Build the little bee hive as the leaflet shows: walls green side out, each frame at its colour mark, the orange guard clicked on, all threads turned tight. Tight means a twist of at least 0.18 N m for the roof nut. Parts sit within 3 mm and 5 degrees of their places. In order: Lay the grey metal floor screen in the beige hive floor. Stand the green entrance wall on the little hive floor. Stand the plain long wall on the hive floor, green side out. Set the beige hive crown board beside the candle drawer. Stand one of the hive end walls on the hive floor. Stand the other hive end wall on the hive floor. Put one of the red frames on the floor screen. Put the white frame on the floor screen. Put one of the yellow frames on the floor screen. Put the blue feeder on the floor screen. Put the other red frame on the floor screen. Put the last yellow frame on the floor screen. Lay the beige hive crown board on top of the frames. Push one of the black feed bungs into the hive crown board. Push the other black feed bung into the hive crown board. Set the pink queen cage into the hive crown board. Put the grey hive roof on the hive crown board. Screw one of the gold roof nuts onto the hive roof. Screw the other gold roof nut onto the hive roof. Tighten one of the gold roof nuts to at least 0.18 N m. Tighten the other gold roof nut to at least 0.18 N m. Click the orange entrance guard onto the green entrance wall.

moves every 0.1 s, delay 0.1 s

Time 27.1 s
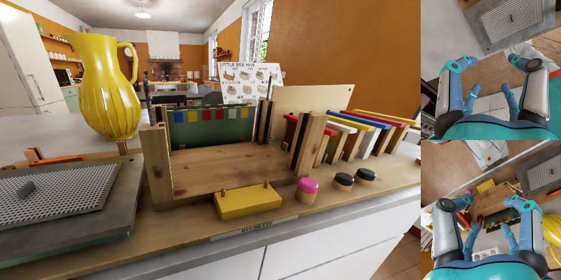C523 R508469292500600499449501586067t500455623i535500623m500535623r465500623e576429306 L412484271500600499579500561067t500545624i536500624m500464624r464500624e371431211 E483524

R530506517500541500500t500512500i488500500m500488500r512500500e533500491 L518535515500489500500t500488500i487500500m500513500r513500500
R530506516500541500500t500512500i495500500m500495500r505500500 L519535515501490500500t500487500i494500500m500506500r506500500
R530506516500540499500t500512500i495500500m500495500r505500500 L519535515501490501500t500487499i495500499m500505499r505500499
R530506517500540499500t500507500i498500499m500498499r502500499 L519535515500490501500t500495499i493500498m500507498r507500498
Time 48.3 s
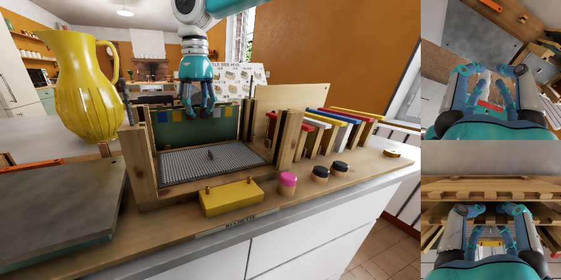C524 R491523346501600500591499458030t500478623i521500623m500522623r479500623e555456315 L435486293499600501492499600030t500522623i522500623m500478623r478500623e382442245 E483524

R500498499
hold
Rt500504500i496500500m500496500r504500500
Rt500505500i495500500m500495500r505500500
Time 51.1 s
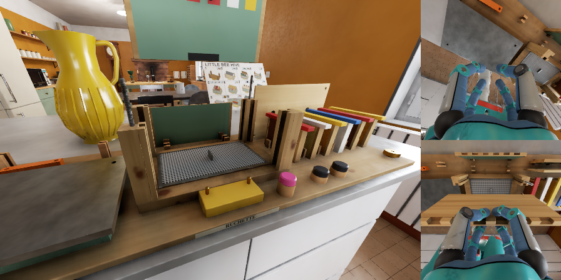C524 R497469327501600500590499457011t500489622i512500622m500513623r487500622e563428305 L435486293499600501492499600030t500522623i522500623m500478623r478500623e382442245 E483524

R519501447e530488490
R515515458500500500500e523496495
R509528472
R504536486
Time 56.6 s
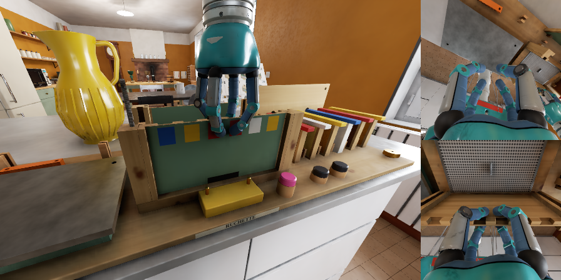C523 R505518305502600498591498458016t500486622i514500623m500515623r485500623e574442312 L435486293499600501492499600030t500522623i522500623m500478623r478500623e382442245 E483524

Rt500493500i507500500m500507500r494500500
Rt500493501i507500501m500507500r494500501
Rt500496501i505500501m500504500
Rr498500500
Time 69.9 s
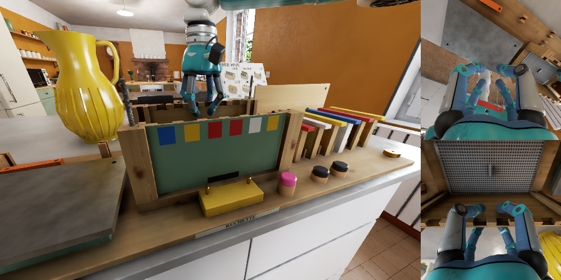C524 R494519336498600500410499543031t500478623i522500623m500522623r477500623e565463317 L435486293499600501492499600030t500522623i522500623m500478623r478500623e382442245 E483524

R500491498i499500500
R500481499
R500463499
R500448499
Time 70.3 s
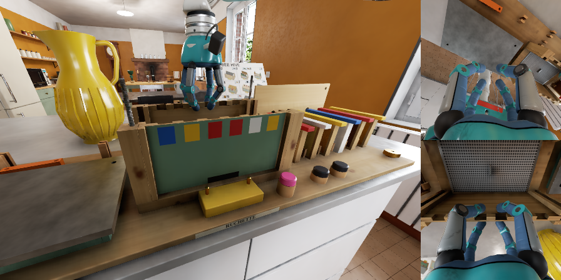C524 R494514336499600500410499543031t500478623i522500623m500522624r478500623e565461317 L435486293499600501492499600030t500522623i522500623m500478623r478500623e382442245 E483524

R503447500500503500500
R507456501500508500500
R516475506500519500500
R525491511500529500500
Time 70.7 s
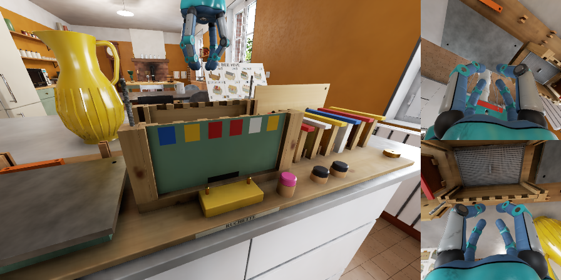C523 R496494337498600500414498551031t500478623i522500623m500522624r478500623e565451315 L435486293499600501492499600030t500522623i522500623m500478623r478500623e382442245 E483524

R532499514499536500500
R535500516499540500500e527496497
R536500516499542500500
R536499516499542500500
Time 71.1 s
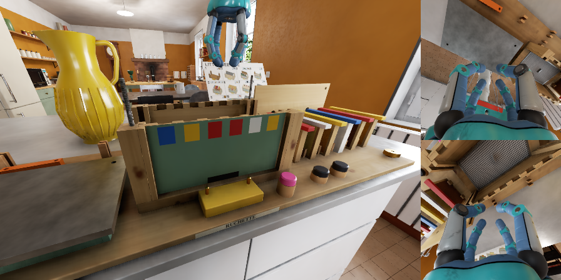C524 R510494344499600500454499589031t500478623i522500623m500522624r478500623e575449314 L435486293499600501492499600030t500522623i522500623m500478623r478500623e382442245 E483524

R536500516499542500500
R536501516500542500500
R536501516500542500500
R536500516500542500500
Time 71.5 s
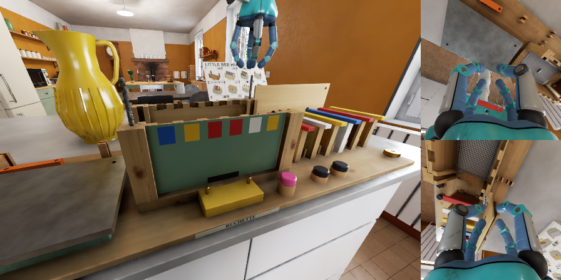C524 R526494352499600500516500599031t500478623i522500623m500522624r478500623e586449313 L435486293499600501492499600030t500522623i522500623m500478623r478500623e382442245 E483524

R536499516499542500500
R536500516499542500500
R536500516500542500500e515497494
R537500516500543499500e513497494
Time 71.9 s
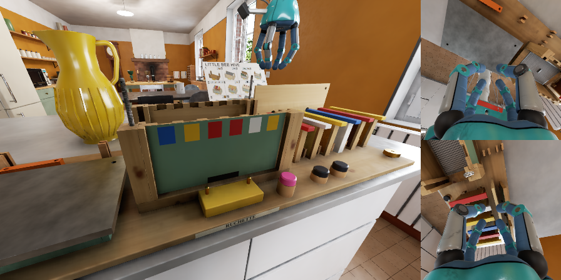C524 R541495359499600500571501570031t500478623i522500623m500522624r478500623e594449310 L435486293499600501492499600030t500522623i522500623m500478623r478500623e382442245 E483524

R536499516500542500500e511499495
R536500516500542500500e509501497
R536500516500542500500e508501497
R536502516500541500500e506502498
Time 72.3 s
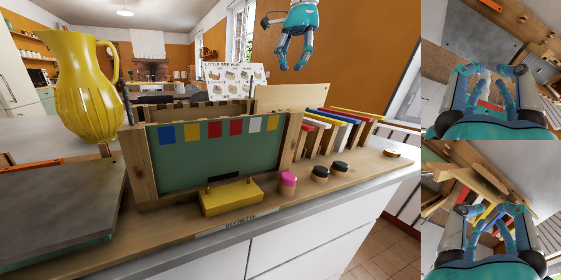C524 R557495367500600500599500514031t500478623i522500623m500522624r478500623e599448308 L435486293499600501492499600030t500522623i522500623m500478623r478500623e382442245 E483524

R532509514500537500500
R527516512500532499500
R518512508501521499500
R509504504501511500500
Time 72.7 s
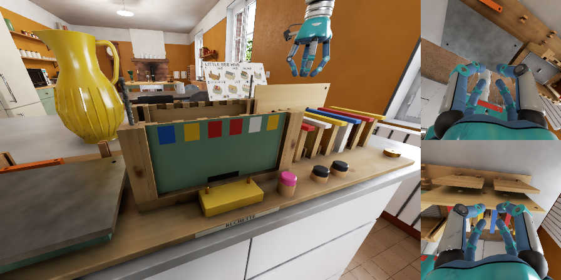C524 R570500373501600500593499463031t500478623i522500623m500522624r478500623e601450308 L435486293499600501492499600030t500522623i522500623m500478623r478500623e382442245 E483524

hold
R501498499500501500500
R500498499
hold
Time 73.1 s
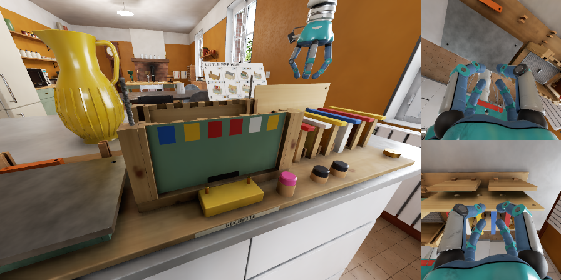C523 R571501374501600500590499457031t500478623i522500623m500522624r478500623e602451308 L435486293499600501492499600030t500522623i522500623m500478623r478500623e382442245 E483524

hold
hold
R499504498500499500500
R498509498
R499515499
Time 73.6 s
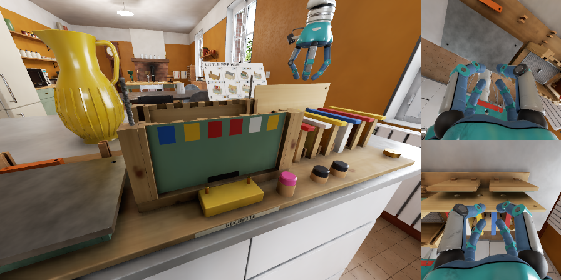C523 R571502374501600500591499458031t500478623i522500623m500522624r478500623e601451308 L435486293499600501492499600030t500522623i522500623m500478623r478500623e382442245 E483524

R499518499
R499517498
R500512498
R501506499500500500500
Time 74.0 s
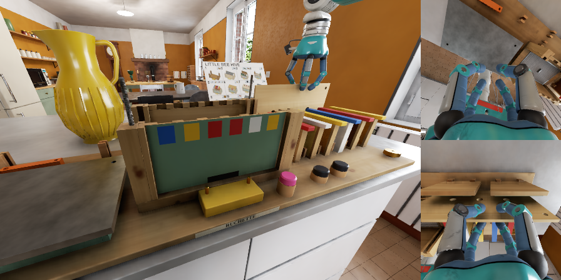C524 R570510374501600500591499458031t500478623i522500623m500522624r478500623e602454308 L435486293499600501492499600030t500522623i522500623m500478623r478500623e382442245 E483524

hold
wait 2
Rt500505500i494500500m500494500r505500500
hold
Rt500505500i494500500m500493500r505500500
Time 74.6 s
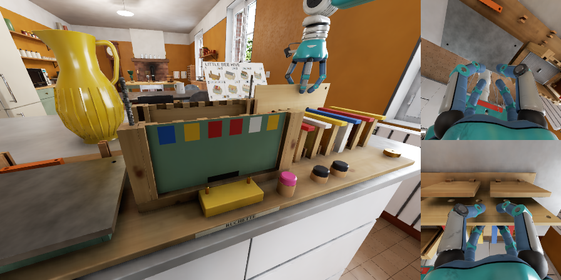C524 R570511374501600500591499458029t500479623i521500623m500521624r479500623e602455308 L435486293499600501492499600030t500522623i522500623m500478623r478500623e382442245 E483524

Rt500505500i494500500m500493499r506500500
Rt500505500i494500500m500493499r505500500
Rt500505500i494500500m500493500r506500500
Rt500505500i494500500m500494500r506500500
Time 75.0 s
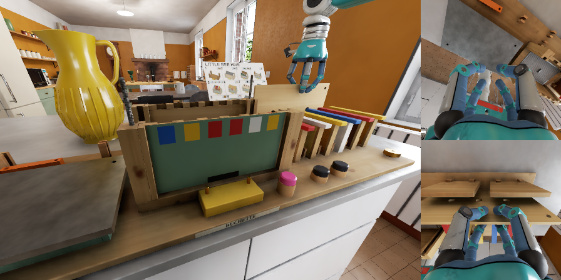C524 R570511374501600500591499458014t500486623i514500624m500513623r485500624e602455308 L435486293499600501492499600030t500522623i522500623m500478623r478500623e382442245 E483524

Ri498500499m500500499r506500499
Rt500502499i496500498m500496498r502500499
Rt500515490i476500484m500476484r521500485
Rt500527478i461500465m500461465r536500466
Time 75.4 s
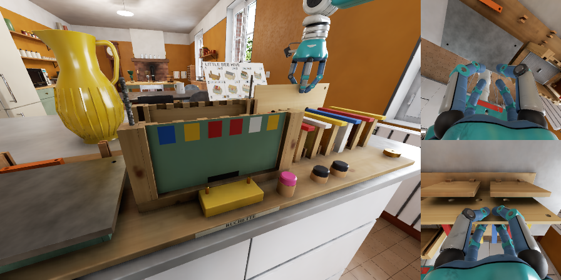C524 R570511374501600500591499458010t500488624i512500624m500512624r488500624e602455308 L435486293499600501492499600030t500522623i522500623m500478623r478500623e382442245 E483524

Rt500533468i456500448m500456448r542500450
R500496499t500532471i457500450r541500453
R500493499t500531472m500457449
R500484499m500457450
